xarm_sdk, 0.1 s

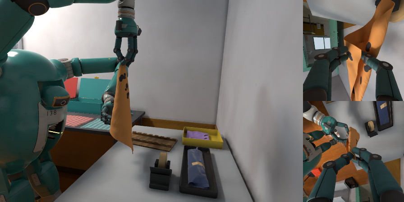R 482 -86 440, -1 0 -100, 93 -37 -1, 0, tips 0 -7 146, 12 4 148, -12 1 146. L 445 -65 211, 47 -86 -20, 88 48 1, 26, tips 0 22 145, 12 -21 146, -12 -20 146. Base. Camera 694 -787 420, -15 97 -17, 99 16 5
right.set_servo_cartesian([482.1, -85.9, 439.5, -179.5, 0.4, 68.0])
right.set_gripper_position(0)
right.move_thumb(0.0, -7.2, 146.4)
right.move_index(11.5, 4.5, 148.3)
right.move_middle(-11.5, 1.0, 145.8)
left.set_servo_cartesian([445.0, -64.9, 211.3, 177.5, 78.5, 115.9])
left.set_gripper_position(173)
left.move_thumb(0.0, 22.1, 145.3)
left.move_index(11.5, -21.0, 146.2)
left.move_middle(-11.5, -20.4, 146.4)
base.move(0.0, 0.0, 0.0)

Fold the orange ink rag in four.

right.set_servo_cartesian([481.9, -85.7, 439.6, -179.5, 0.4, 68.0])
right.set_gripper_position(3)
right.move_thumb(0.0, 9.8, 137.6)
right.move_index(11.5, -11.2, 141.1)
right.move_middle(-11.5, -7.8, 141.5)
left.set_servo_cartesian([444.9, -64.7, 211.1, 177.5, 78.4, 115.9])
left.move_thumb(0.0, 22.5, 144.9)
left.move_index(11.5, -21.1, 146.2)
left.move_middle(-11.5, -20.8, 146.4)
base.move(0.2, 0.1, 0.0)
